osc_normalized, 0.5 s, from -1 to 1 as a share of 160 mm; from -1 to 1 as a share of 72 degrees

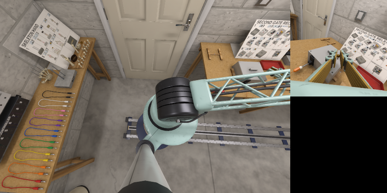R -328 -831 970, 90 -32 -29, -26 -94 22, 12. Base. Head -45 69. Camera 19 170 1627, 26 -26 -93, -71 -71 0

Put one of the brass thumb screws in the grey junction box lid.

[-0.263, 0.086, -0.193, 0.061, -0.253, -0.182, 1.00, 0.000, 0.000, 0.000, 0.000, 0.000]
